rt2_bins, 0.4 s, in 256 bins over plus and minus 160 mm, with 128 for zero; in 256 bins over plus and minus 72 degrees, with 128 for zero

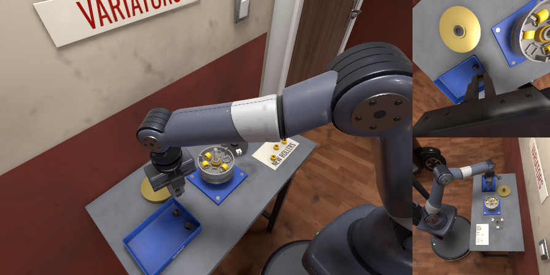R 433 394 121, 1 0 -100, -1 -100 0, 14. Camera 108 459 631, 63 -32 -71, -51 -86 -6

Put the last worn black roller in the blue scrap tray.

0 111 171 73 128 128 160 255
